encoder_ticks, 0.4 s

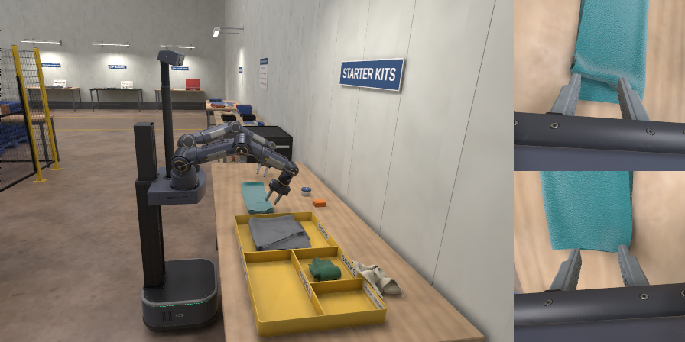R joints 13 66 11 53 -21 87 -83, 543 -235 891, -43 18 -89, 90 0 -44, 44. L joints 13 70 -8 43 17 93 -98, 565 226 901, -36 -57 -74, -90 0 44, 44. Torso joints 581. Base. Camera 185 -1875 1594, 16 94 -30, 99 -16 2
2194,2803,2173,2652,1812,3034,1099,44,2196,2849,1958,2537,2240,3104,930,44,581,0,0,2048

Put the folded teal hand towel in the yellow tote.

2179,2790,2176,2584,1819,3115,1089,49,2204,2844,1961,2456,2236,3188,950,49,581,0,0,2048
